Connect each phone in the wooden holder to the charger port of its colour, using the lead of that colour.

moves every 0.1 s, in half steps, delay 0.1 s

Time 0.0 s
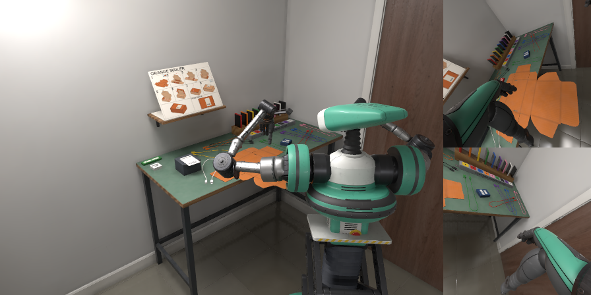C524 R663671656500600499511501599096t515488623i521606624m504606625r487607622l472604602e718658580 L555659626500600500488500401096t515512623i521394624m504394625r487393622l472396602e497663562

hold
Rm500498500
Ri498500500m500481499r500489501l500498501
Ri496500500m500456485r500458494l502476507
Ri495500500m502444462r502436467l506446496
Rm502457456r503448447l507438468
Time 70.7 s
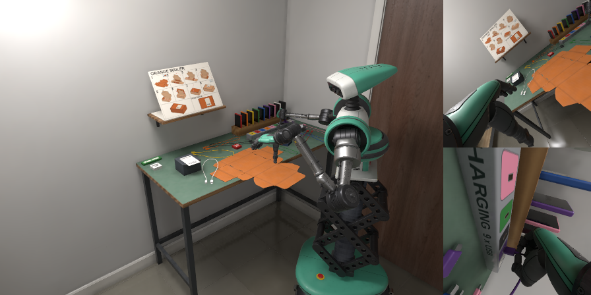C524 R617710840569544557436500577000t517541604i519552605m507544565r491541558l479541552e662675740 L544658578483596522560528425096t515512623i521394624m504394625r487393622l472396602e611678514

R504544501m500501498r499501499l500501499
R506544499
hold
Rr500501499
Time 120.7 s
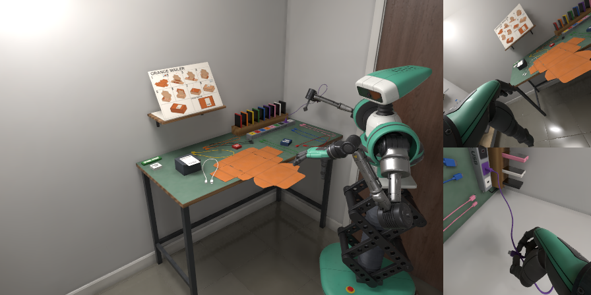C524 R661665803581540543453499588001t518537606i519560608m506545563r490543556l478542551e703666729 L583658539479596518573528437096t515512623i521394624m504394625r487393622l472396602e652686497

Rt500504497i500494497 B537481522
Rt500503498i500495498 B541479524
B542478525
Rm500500501 B541479525
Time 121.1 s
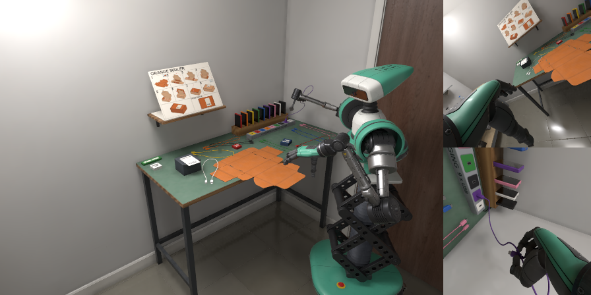C524 R632666813578540548447500585001t518536606i518560608m506545563r490543556l478542551e680666741 L572658544478596517577527442096t515512623i521394624m504394625r487393622l472396602e644686506

B538480523
B534482521
B528485517
B521489513
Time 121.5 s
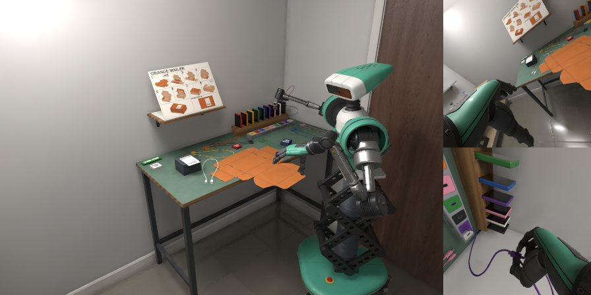C524 R605666820575540553442500581001t518536606i518560608m506545564r490543556l478542551e659666751 L562658547477596515581527447096t515512623i521394624m504394625r487393622l472396602e638686514

B512494507
hold
hold
hold
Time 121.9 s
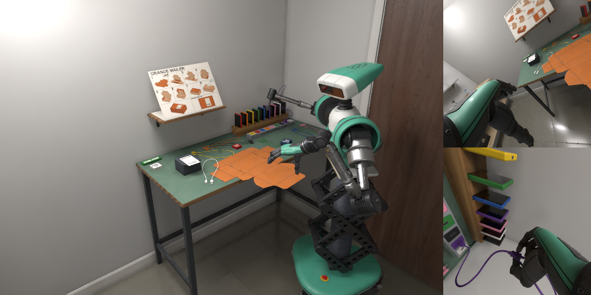C524 R597666821574540554441500580001t518536606i518560608m506545564r490543556l478542551e654666753 L560658548477596515582527449096t515512623i521394624m504394625r487393622l472396602e636686515

hold
hold
hold
hold
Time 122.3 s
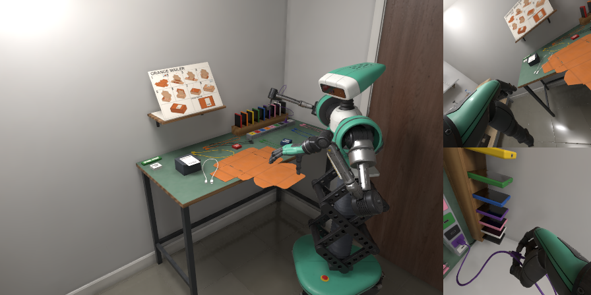C524 R597666821574540555441500580001t518536606i518560608m506545564r490543556l478542551e654666752 L560658548477596515582527449096t515512623i521394624m504394625r487393622l472396602e636686515

hold
hold
hold
hold
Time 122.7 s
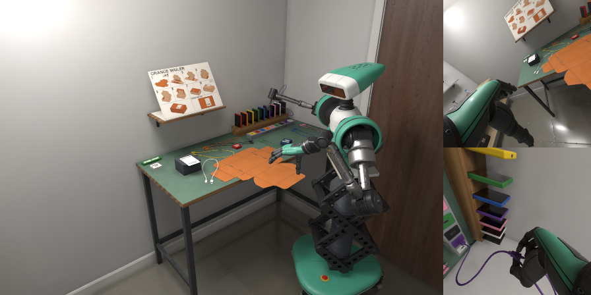C524 R598665821574540554441500580001t518536606i518560608m506545564r490543556l478542551e654666753 L560658548477596515581527449096t515512623i521394624m504394625r487393622l472396602e636686515

R484504525
R470508550
R468508556i501495497
R472508551t500506497
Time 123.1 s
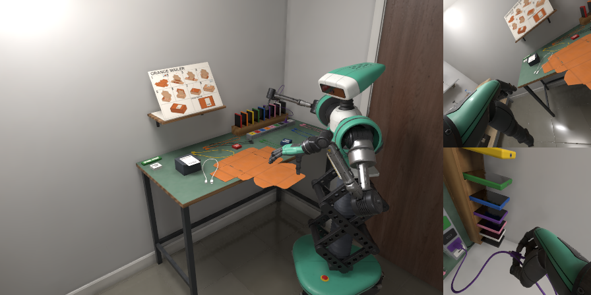C524 R594667827574540554441500581001t518536606i518560608m506545564r490543556l478542551e650659755 L560658548477596515582527449096t515512623i521394624m504394625r487393622l472396602e636686515

R475506546i501494496m500500499
R480504547t500508496i501493496e462498497
R475510554t501509495i502491495e444536485
R463524562499498502500t501510495e418542476
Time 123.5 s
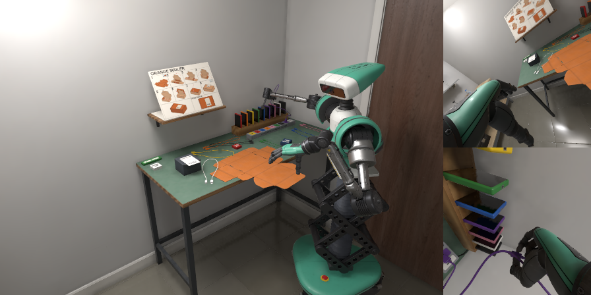C524 R589668837574540554441500581001t518536606i518560608m506545563r490543556l478542551e641657754 L560658548477596515581527449096t515512623i521394624m504394625r487393622l472396602e636686515

R458534559
R465538544
R475536526
R486526515503496500500
